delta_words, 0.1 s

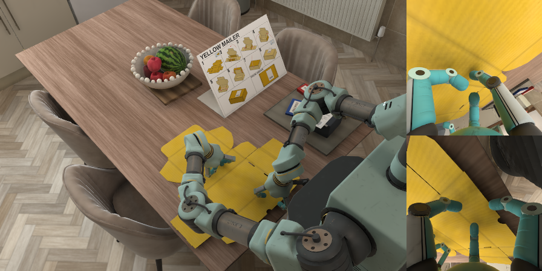R 147 1101 654, -11 98 18, -47 10 -88, 51, tips 0 -32 133, 32 18 134, -28 16 132. L -32 1109 816, 32 90 30, -39 -16 90, 11, tips 0 -3 145, 17 -10 109, -16 -10 108. Base. Camera 1127, -7 75 66, 100 9 0

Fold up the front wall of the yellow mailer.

R left 3 up 14 away 4 tipaway 0 close 15t500500501i489495496m500500500 L right 1 down 18 near 4 tipnear 1 open 7t500516508i500500499m500500500 B500500500
